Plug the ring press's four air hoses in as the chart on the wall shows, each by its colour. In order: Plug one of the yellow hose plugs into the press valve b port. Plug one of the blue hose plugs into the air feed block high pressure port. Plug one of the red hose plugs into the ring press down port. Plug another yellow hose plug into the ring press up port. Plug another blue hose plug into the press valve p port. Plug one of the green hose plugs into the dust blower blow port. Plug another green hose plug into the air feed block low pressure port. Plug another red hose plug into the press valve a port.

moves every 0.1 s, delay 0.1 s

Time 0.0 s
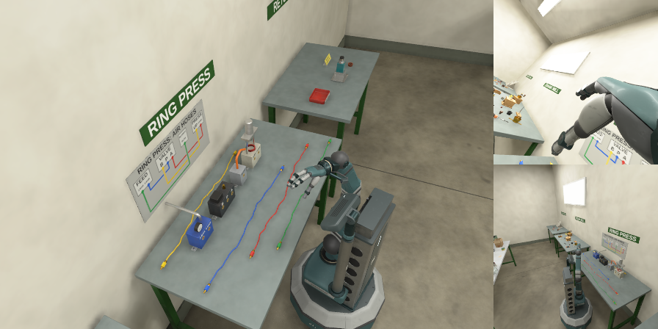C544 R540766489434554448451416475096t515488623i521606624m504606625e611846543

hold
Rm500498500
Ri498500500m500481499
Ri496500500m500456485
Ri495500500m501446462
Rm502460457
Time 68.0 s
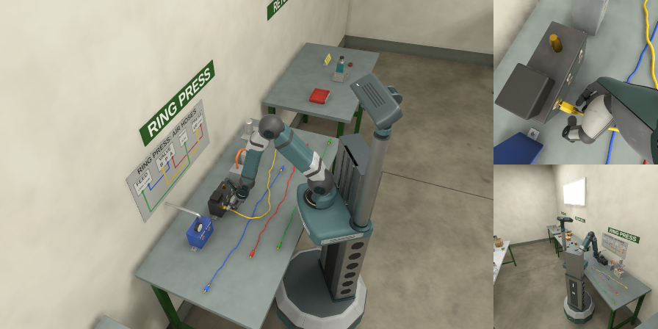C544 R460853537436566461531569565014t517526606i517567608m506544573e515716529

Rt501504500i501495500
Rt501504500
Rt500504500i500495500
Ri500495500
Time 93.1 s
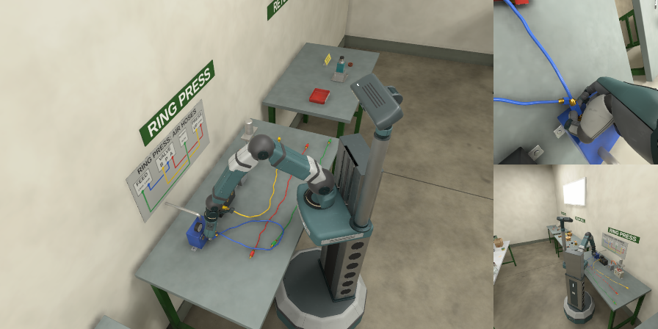C544 R440853509486581557473553419002t520535605i519559607m507545562e505724510

R495499501
R495499502
hold
hold
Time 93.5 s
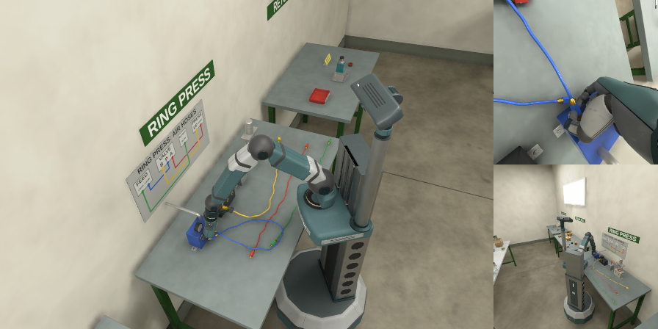C544 R440853509486581557474553419002t521535605i519559607m507545562e505725510

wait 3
R498499500t500512494i503486492
R499499499t500501500i500499500
R499500499t500498500i500502500
R499500499500500500500t500496500i500504500
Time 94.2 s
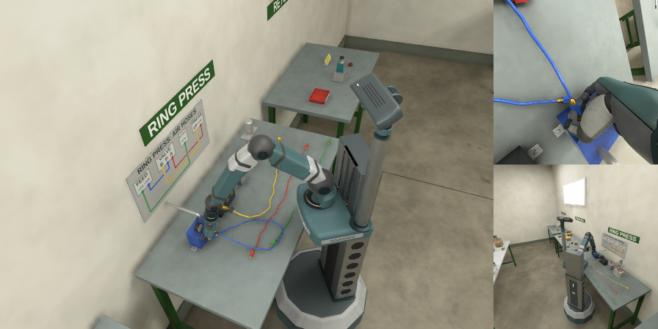C544 R440853509486581557474553419003t520534606i518559607m507545562e505724510

Rt499493500i500507500m500499503
R501500499t497493501i499506500m500499506
R505500497499503502500t497496501m500499505
R510499495498506505500t498499500m500499508
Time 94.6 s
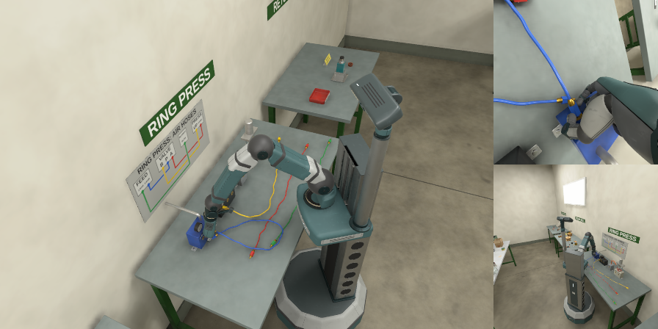C544 R439853509486581557474552419013t520527606i518566608m507544565e505724509

R512499494497507506500t499501500m500500506
R511499494497506505500m500500505
R507499496498504503500
hold
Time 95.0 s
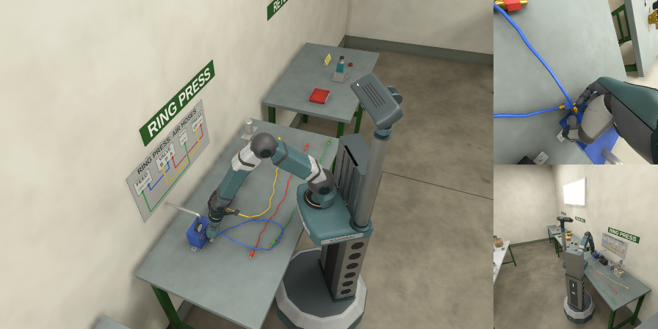C544 R444852507485582555463547420014t517527606i517567608m507544573e508722509

hold
Rt500505500i500495500
hold
Ri500495500
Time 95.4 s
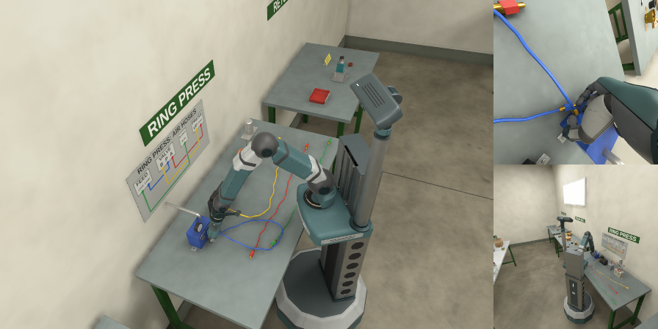C544 R444852507485582554462546420012t517528607i517566608m507543574e508721509

Ri500495500
Rt500501500i501495500
Rt500502500i501495500
Rt500503500i500495500
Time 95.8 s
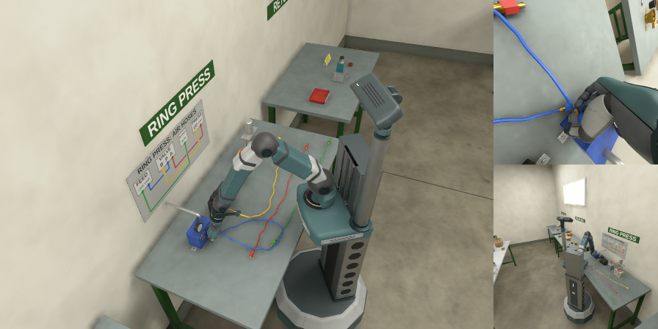C544 R444852507485582554462546420004t517532607i518560608m507543574e508721509

Rt500503500i500497500
Rt501503498i501496498
Rt502514491i503486490m500500498
Rt503523484i505479483m500500497
